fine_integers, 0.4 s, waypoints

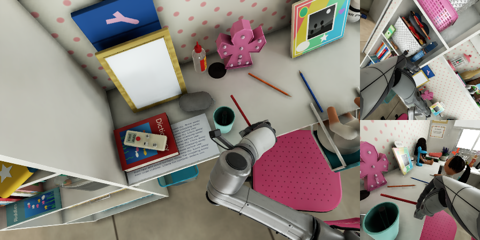R 505 -557 854, 28 -38 -88, -64 -76 12, 0, tips 18 42 122, 20 58 124, 7 48 69, -11 45 62. L 586 11 1405, -17 -97 -18, -96 12 27, 104, tips 9 10 133, 25 -112 135, 7 -113 135, -11 -113 131. Camera 493 -305 1618, 27 -23 -94, -88 -46 -14
50457,-55692,85399,26514,-9326,5813,0,1825,4209,12240,1980,5797,12367,731,4788,6913,-1068,4503,6162,58648,1110,140536,13511,-12231,8064,10370,877,986,13311,2492,-11248,13484,652,-11251,13532,-1136,-11323,13129

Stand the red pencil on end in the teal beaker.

51331,-55801,89233,27689,-6218,2825,42,1925,5066,11895,2097,5048,12025,730,4823,6813,-1066,4605,6104,58684,1138,140517,13508,-12235,8071,10370,877,986,13311,2493,-11248,13484,652,-11251,13532,-1136,-11323,13129
